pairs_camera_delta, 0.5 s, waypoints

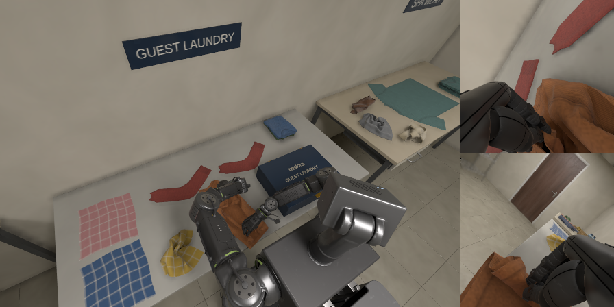R 88 410 1070, -31 76 58, -72 22 -66, 0, tips 13 31 105, 18 43 106, 3 44 107, -11 38 102, -23 40 91. L -41 218 1190, -26 72 64, 56 66 -51, 0, tips 8 -40 103, 18 -40 105, 2 -43 107, -11 -38 103, -24 -40 92. Base. Camera 1116, 5 -64 -77

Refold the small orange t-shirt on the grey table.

R: position x=+0 y=+0 z=+0 thumb thumb_x=+7 thumb_y=+44 thumb_z=-31 index index_x=-3 index_y=-26 index_z=-16 middle middle_x=+2 middle_y=-17 middle_z=-10 ring ring_x=+0 ring_y=+0 ring_z=+0 little little_x=+0 little_y=+1 little_z=+0 | L: position x=-2 y=+0 z=+1 thumb thumb_x=+12 thumb_y=-38 thumb_z=-30 index index_x=-4 index_y=+25 index_z=-15 middle middle_x=+3 middle_y=+18 middle_z=-11 ring ring_x=+0 ring_y=+0 ring_z=+0 | base forward=+0 left=+0 turn_left=+0.0
